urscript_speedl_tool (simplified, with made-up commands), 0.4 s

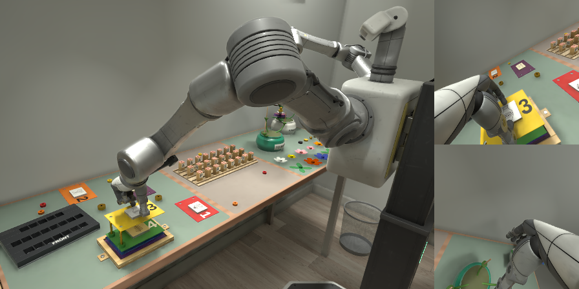R 290 252 1464, 0 100 0, -31 0 95, 104, tips 9 -10 133, 25 112 135, 7 113 135, -11 113 131. L -197 466 686, 11 99 11, 71 0 -71, 23, tips 15 -22 123, 18 -74 124, 7 -49 68, -12 -46 60. Base. Camera 569, 2 36 93, 100 -5 0

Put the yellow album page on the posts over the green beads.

right: speedl(in_tool([0.000, 0.000, 0.000, 0.00, 0.00, 0.00]), a=5)
right: rq_move(0)
right: set_thumb([0.000, 0.000, 0.000])
right: set_index([0.000, 0.000, 0.000])
right: set_middle([0.000, 0.000, 0.000])
right: set_ring([0.000, 0.000, 0.000])
left: speedl(in_tool([-0.004, -0.001, 0.011, 0.00, 0.00, 0.00]), a=5)
left: rq_move(236)
left: set_thumb([0.000, 0.000, 0.000])
left: set_index([0.000, 0.000, 0.000])
left: set_middle([0.000, 0.000, 0.000])
left: set_ring([0.000, 0.000, 0.000])
set_base([0.000, 0.000, 0.000])
